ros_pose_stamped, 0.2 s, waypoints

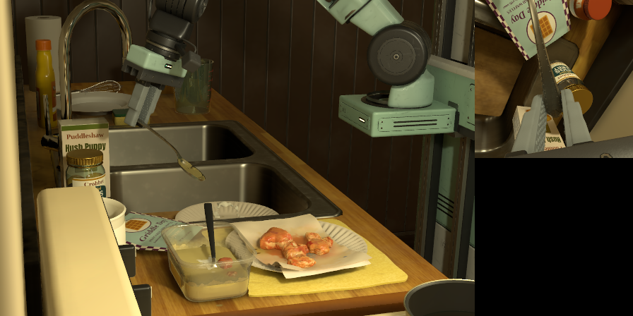R 765 -17 319, 36 -1 -93, 74 61 28, 18. Camera 959 1308 639, -26 -92 -28, -96 27 2
pose: {position: {x: 0.7646, y: -0.0170, z: 0.3189}, orientation: {x: 0.435, y: 0.881, z: 0.077, w: 0.166}}
gripper: {position: 0.0175}

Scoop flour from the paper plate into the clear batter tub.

pose: {position: {x: 0.7642, y: -0.0719, z: 0.2901}, orientation: {x: 0.412, y: 0.903, z: 0.093, w: 0.080}}
gripper: {position: 0.0001}
